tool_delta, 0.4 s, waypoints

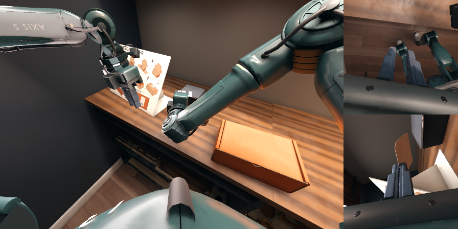R 46 271 417, 17 13 98, -2 99 -13, 0. L -126 238 323, 17 99 -2, 79 -14 -60, 18. Base. Head 3 42. Camera 1328, 0 67 74, 100 0 0

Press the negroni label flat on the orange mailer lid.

R501499475500488498500 L598523508491511552500 B500500500 E500499
